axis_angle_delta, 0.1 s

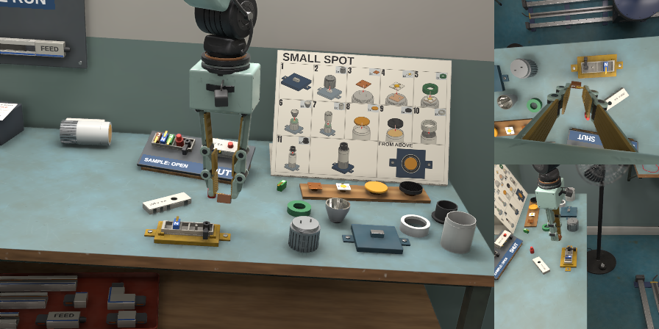R 574 707 91, 4 -2 -100, -98 18 -4, 33. Camera 613 -471 688, 0 91 -42, 100 2 6

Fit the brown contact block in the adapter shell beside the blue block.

position: -1.7 -1.0 -0.1; rotation: 0.00 0.29 0.96 17.2; gripper: 2.9
